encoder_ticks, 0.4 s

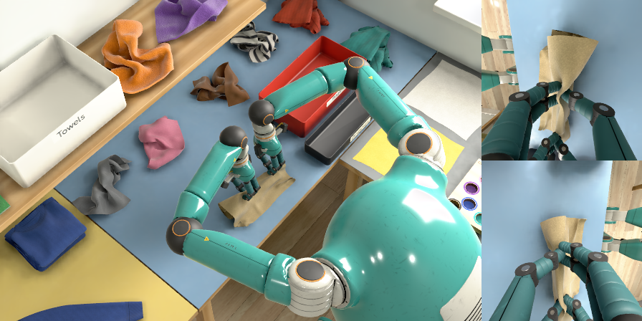R joints 105 52 -69 103 -84 93 75, 463 -89 66, -15 0 -99, -99 1 15, 0, tips 0 -3 146, 12 3 147, -12 3 147. L joints 106 41 -68 97 -88 95 78, 468 26 67, -13 0 -99, 99 0 -13, 0, tips 0 7 144, 12 -8 145, -12 -9 145. Torso joints 364. Base. Camera -197 725 1614, 40 -41 -82, -76 -65 -4
3241,2644,1259,3222,1089,3104,2896,0,0,-3,146,12,3,147,-12,3,147,3255,2520,1280,3146,1049,3133,2938,0,0,7,144,12,-8,145,-12,-9,145,364,0,0,2048

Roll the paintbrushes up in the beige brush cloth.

3240,2646,1259,3229,1079,3097,2901,31,0,-30,146,12,24,147,-12,24,147,3248,2523,1276,3158,1033,3121,2944,0,0,3,142,12,-5,144,-12,-5,144,364,0,0,2048
